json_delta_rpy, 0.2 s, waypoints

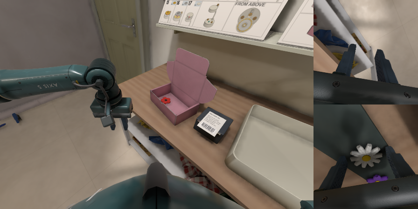R 124 -830 28, 10 -29 -95, 94 33 0, 70. L 368 135 121, 0 2 -100, 1 100 2, 35. Base. Head 0 43. Camera 112 0 468, 73 0 -68, 0 -100 0

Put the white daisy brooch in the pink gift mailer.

{"right": {"position": {"x": 0.0, "y": 0.1, "z": 0.3}, "rotation": {"roll": 0.0, "pitch": 0.1, "yaw": 0.1}, "grip": 0.61}, "left": {"position": {"x": 0.0, "y": 0.0, "z": 0.1}, "grip": 0.33}, "base": {"forward": 0.1, "left": -0.1, "turn_left": 0.0}}
